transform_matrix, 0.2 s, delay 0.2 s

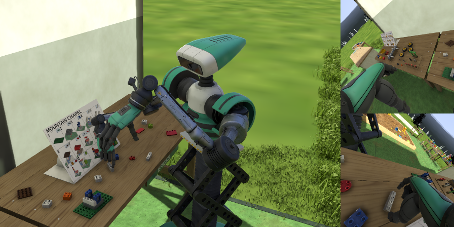R 408 -269 826, 1 1 -100, 0 100 1, 47, tips 13 5 124, 15 89 124, 6 43 74, -10 40 66, -21 39 60. L 544 230 1239, 0 0 -100, -100 0 0, 96, tips 15 12 123, 21 -106 124, 4 -106 125, -13 -107 122, -28 -104 102. Base. Camera 890 1122 1798, -47 -77 -43, -86 50 3
right matrix: -1.000 -0.002 0.005 0.408 -0.002 1.000 0.007 -0.269 -0.005 0.007 -1.000 0.826; gripper: 0.047; thumb: 0.013 0.005 0.124; index: 0.015 0.089 0.124; middle: 0.006 0.043 0.074; ring: -0.010 0.040 0.066; little: -0.021 0.039 0.060
left matrix: 0.000 -1.000 0.001 0.544 -1.000 0.000 -0.003 0.230 0.003 -0.001 -1.000 1.239; gripper: 0.096; thumb: 0.015 0.012 0.123; index: 0.021 -0.106 0.124; middle: 0.004 -0.106 0.125; ring: -0.013 -0.107 0.122; little: -0.028 -0.104 0.102
base: 0.000 0.000 0.000

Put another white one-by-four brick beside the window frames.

right matrix: -1.000 -0.002 0.004 0.407 -0.002 1.000 0.003 -0.269 -0.004 0.003 -1.000 0.816; gripper: 0.048; thumb: 0.014 0.004 0.124; ring: -0.010 0.041 0.066; little: -0.021 0.039 0.059
left matrix: 0.000 -1.000 0.001 0.543 -1.000 0.000 -0.003 0.230 0.003 -0.001 -1.000 1.239
